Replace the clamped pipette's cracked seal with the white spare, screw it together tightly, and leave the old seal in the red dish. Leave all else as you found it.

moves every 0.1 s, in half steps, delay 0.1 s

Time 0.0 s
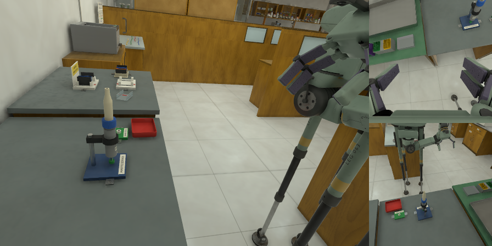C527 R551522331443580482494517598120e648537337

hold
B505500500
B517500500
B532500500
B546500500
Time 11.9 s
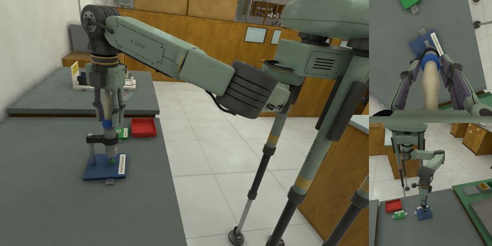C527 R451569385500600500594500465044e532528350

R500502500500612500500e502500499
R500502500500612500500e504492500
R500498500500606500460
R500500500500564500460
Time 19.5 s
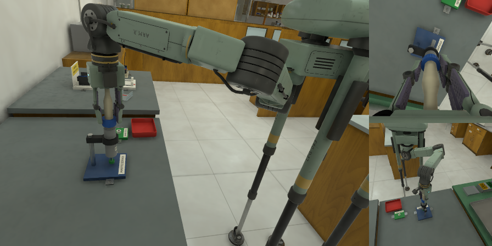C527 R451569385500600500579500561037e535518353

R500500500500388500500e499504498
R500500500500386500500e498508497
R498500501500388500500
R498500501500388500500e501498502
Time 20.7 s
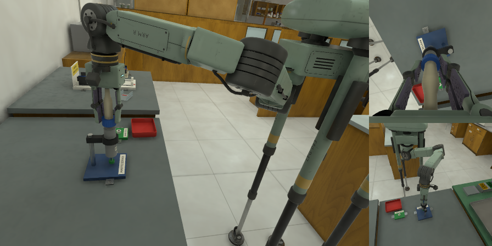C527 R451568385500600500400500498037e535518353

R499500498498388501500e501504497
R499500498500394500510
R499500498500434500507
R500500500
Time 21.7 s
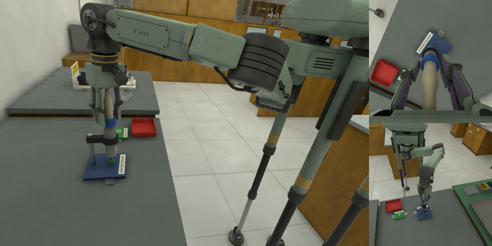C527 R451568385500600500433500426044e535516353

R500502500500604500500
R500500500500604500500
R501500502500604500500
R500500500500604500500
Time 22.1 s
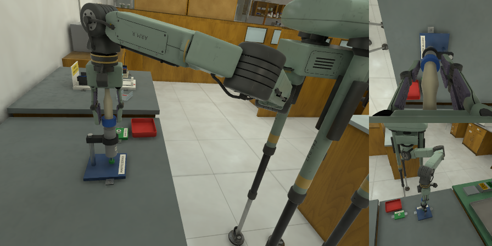C527 R451568385500600500401500488044e534521352

R500502500500606500500
R500500500501608502500
R500500500501606502500
R500500500498606501500e493524497
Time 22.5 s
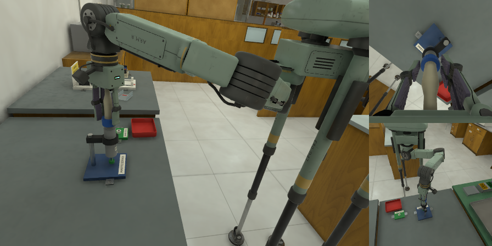C527 R451568385500600500421500561044e533525351

R500500500498606501500
R500500500500606500500e503494501
R500500500500608500500
R500500500500606500500
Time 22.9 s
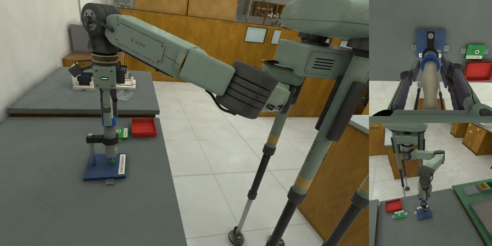C527 R451568385500600500478500597044e532528350

R500502500500604500500
R499500498500604500500e501492502
R500500500500604500500
R500498500498608501500
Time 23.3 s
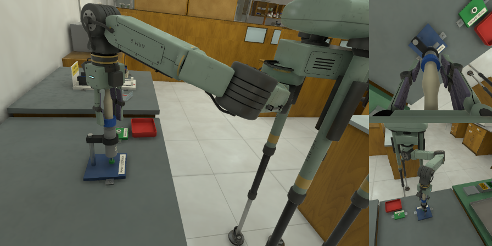C527 R451569385500600500561500579044e532528350

R500500500500608500500e497508499
R500500500500606500500e505486501
R500500500500604500500
R500500500500598500460
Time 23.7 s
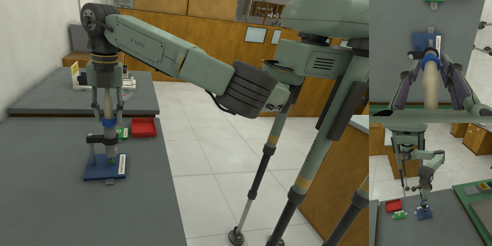C527 R451568385500600500599500511044e532528351

R500500500500558500460
R500500500500510500460
R500500500500452500462
R500500500500410500500
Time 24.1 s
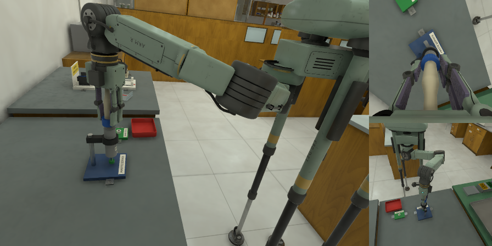C527 R451568385500600500595500469037e532529350

R500500500500392500500
R500500500500388500500
R500500500500388500500
R500500500500388500500
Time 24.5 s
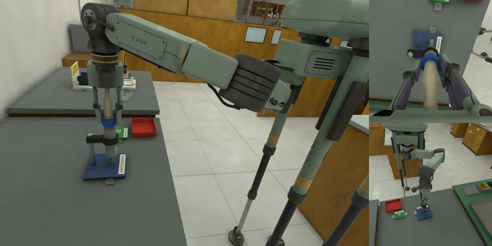C527 R451568385500600500591500541037e533525351

R498500501500386500500
R498500501500386500500e508468509
R498500501500388500500
R498500501500390500500e501494502
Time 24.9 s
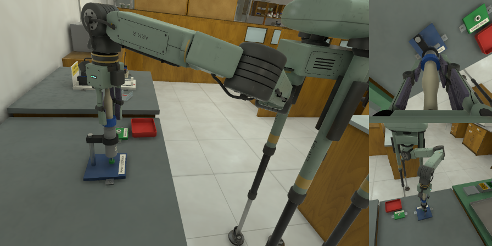C527 R451568385500600500540500592037e535519352

R499500498500386500500
R499500498500386500500e501498502
R499500498500388500500e497508499
R497500499500390500500
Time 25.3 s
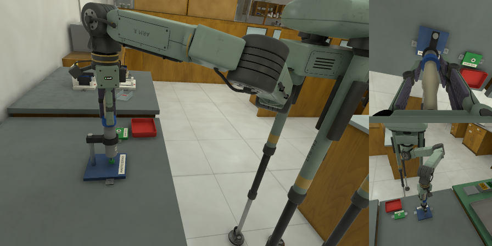C527 R451568385500600500449500586037e535517353

R499500498500388500500e499502498
R499500498500388500500e498506497
R499500498500390500500
R499500498500394500510e497506499
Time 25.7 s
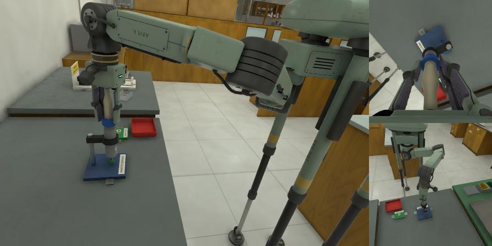C527 R451568385500600500402500521037e535518353

R500500500500430500507
R500498500500472500500
R500482500
R500468500500500500483
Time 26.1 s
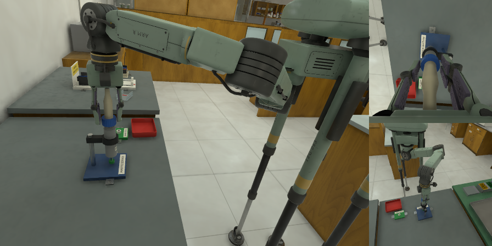C527 R451568385500600500405500469044e535518353

R500472500
R501486502500500500460
R500496500500498500500
R500498500500496500500
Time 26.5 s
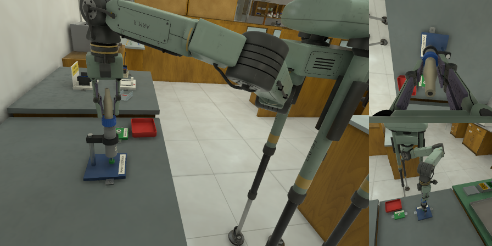C527 R451563385500600500405500469026e535516354

R500494500
R500490500500498500500
R500490500500490500500
R500492500500482500500
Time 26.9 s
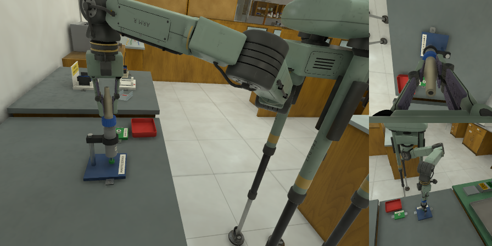C527 R451562385500600500406500467022e535515354

R500492500500480500500
R500494500500484500500e500500500
R500498500500492500500
R500500500
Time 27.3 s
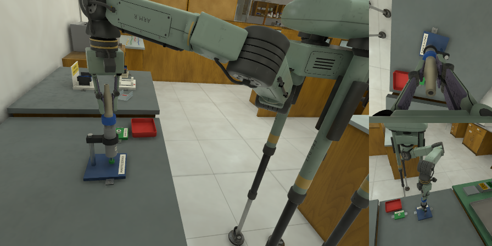C527 R451560385500600500411500455021e535514355

hold
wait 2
R500498500
R500494500
R500488500
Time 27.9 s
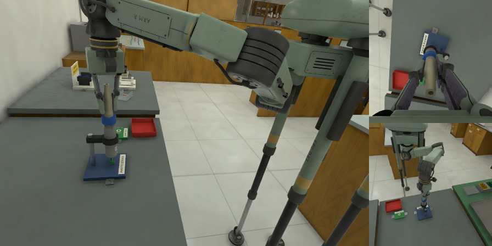C527 R451560385500600500411500454021e535514355

R501484502
hold
R500496500
hold
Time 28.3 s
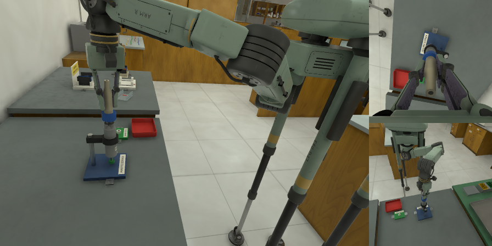C527 R451557385500600500411500454021e535513355

hold
R502478499
R500456500
R500442500
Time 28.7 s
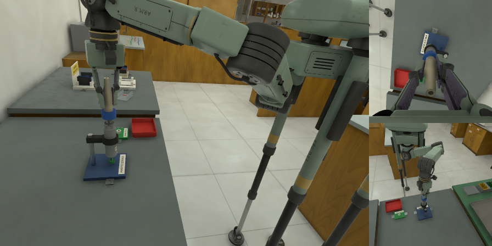C527 R451554385500600500411500454021e535513356

R503442498
R519456493
R538480486
R554520469
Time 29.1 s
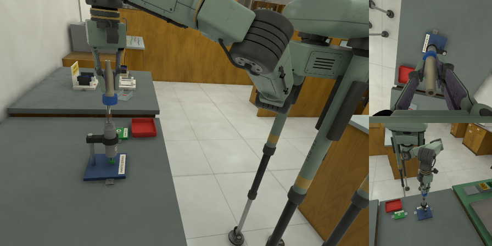C527 R454544384500600500411500454021e536508358

R561554454502502499500
R550580444
R529590445500502500500
R509598445499502498500e522554463
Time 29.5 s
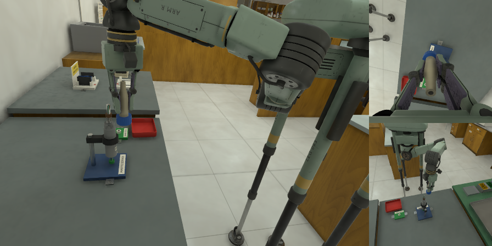C527 R464554376500600500411500455021e549511348

R497600445500504500500
R486598450
R478600452498502501500
R472598458498502501500
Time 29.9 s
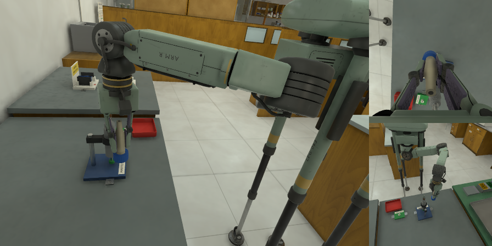C527 R465575364500600501410500457021e552523342

R470600462500502500500
R478590476
R488572488498502501500
R495550496
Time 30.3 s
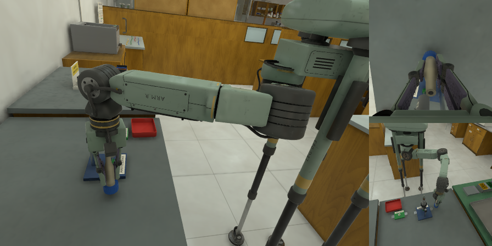C527 R459598356501600501409501458021e548534340

R498530501499500503516
R500514500
R500504500500500500500
R500498500
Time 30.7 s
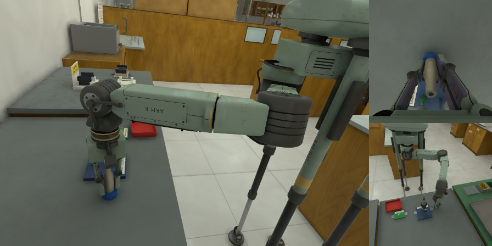C527 R459604356500600500409500458029e548537339

R500498500
hold
hold
hold
R500472500
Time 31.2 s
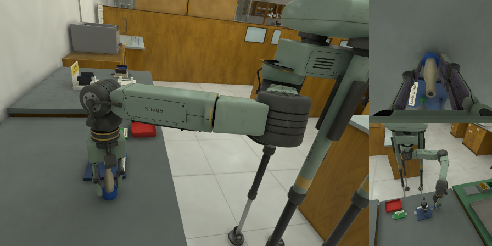C527 R459604356500600500409500458038e547537339

R500440500
R500412500
R499402503500500500496
R497400514500504500500e495460515
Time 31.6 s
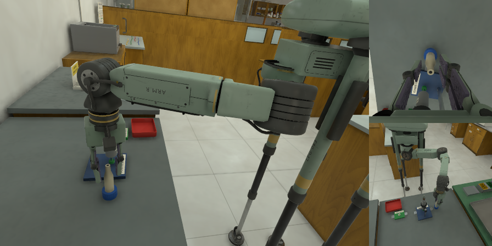C527 R459590356500600500409500458038e548532340

R493404527500510500500
R488412545499514498500
R485418560499514498500
R483422569502514499500
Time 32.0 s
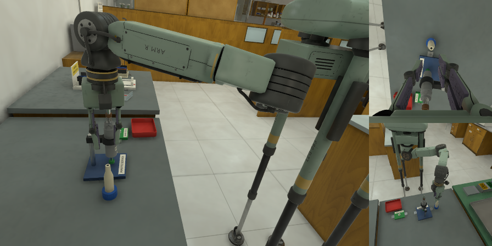C527 R457570363500600500406500465034e545522345

R482426574502514499500
R480438575500514500500
R482454570500512500500
R487482552500508500500
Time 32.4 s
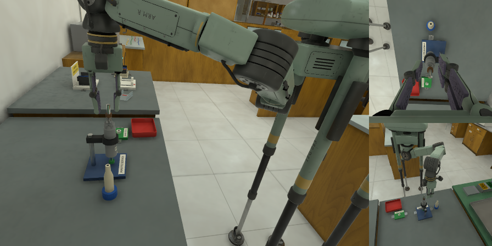C527 R453556377500600500403500474034e538515352

R493512530500506500492
R496540512
R499554503
R500546500
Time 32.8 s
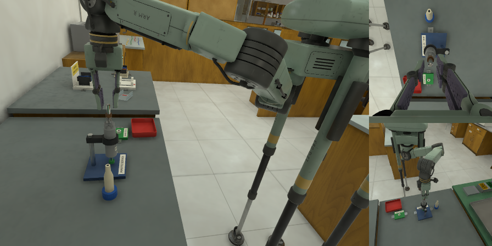C527 R451559385500600500402500479026e534515355

R500530500
R500514500
hold
hold
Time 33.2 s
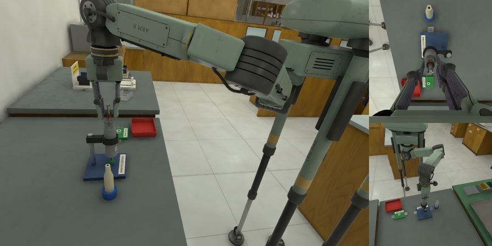C527 R451564385500600500402500479026e534518353

R500500500500500500474
hold
hold
hold
hold
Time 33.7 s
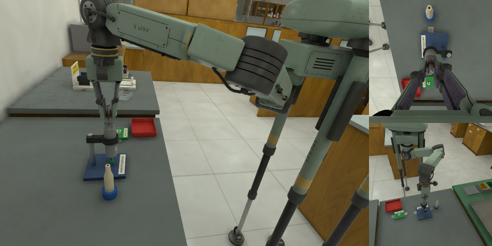C527 R451564385500600500402500479016e534518353

hold
hold
hold
R500492500
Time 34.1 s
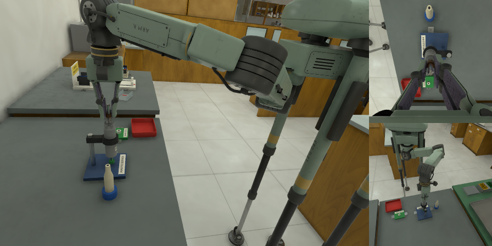C527 R451564385500600500402500479015e534518353

R500482500
R500464500
R500448500
R500440500
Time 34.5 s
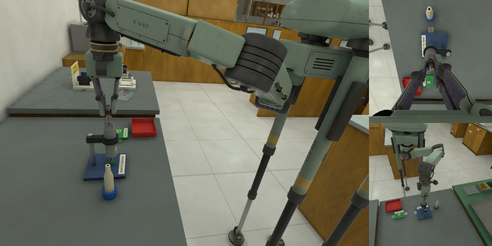C527 R451562385500600500402500479015e534517354

R502442503499500503500
R505452520498504508500
R510480543495508515500e515498491
R514526569494514525500e514530473
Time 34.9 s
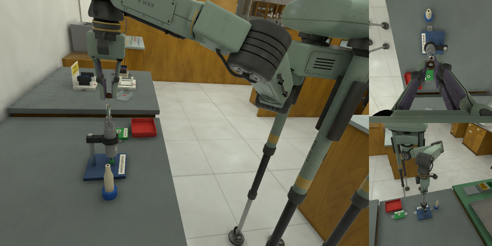C527 R452550388496600499402496481015e535511356

R518552583494518529500e517540466
R521558592496520533500e518530472
R520556591496518533500e514522480
R521562592499520529500e503524486
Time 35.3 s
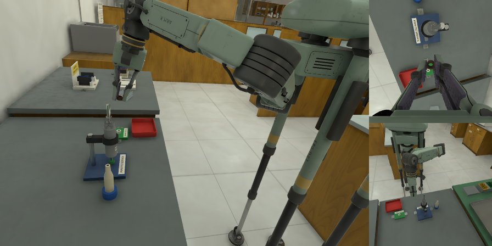C527 R456560406473596496404473494015e539517351

R520564591503520520500
R521568592502520508500
R521570592501520497500
R523570587500520493500
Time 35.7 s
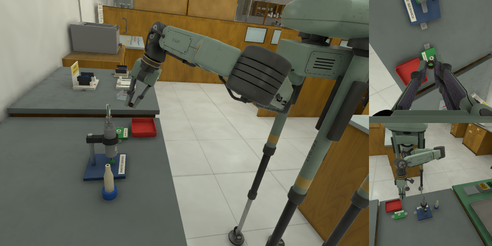C527 R460574426462592501408462508015e536522350

R521574585500520493500
R520578579501520495500
R519578573500520496500
R513564548501514497500
